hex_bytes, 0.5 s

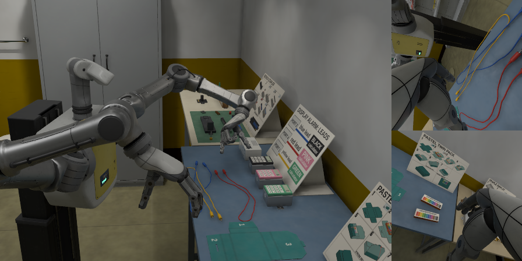R -52 508 844, 0 100 0, 99 0 -15, 104, tips 9 -10 133, 25 112 135, 6 113 135, -11 113 131. L 177 727 1671, 22 80 -56, 95 -4 31, 73, tips 9 10 133, 17 -111 135, 7 -47 80, -11 -43 72. Base. Camera 886, 1 36 93, 100 -1 0

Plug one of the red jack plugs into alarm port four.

800800800800800800000800800800800800800800800800800800800A4C7CB5EB8EAB949014BE800800800800800800800800800800800800800800800
